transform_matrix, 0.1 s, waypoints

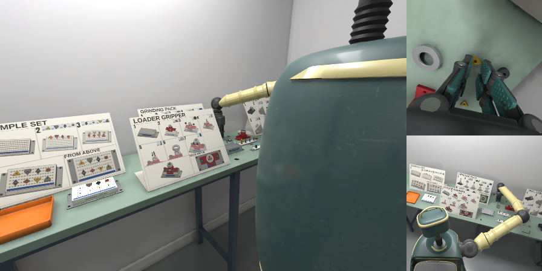R 770 -580 911, -1 -9 -100, 100 -6 -1, 18. Base. Camera 35 418 1276, 64 -72 -28, -75 -66 -2
matrix: 0.063 0.998 -0.012 0.770 0.994 -0.064 -0.093 -0.580 -0.094 -0.006 -0.996 0.911; gripper: 0.018
base: 0.000 0.000 0.000

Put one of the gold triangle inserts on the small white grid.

matrix: 0.064 0.998 -0.011 0.741 0.993 -0.065 -0.094 -0.573 -0.095 -0.005 -0.995 0.998; gripper: 0.014
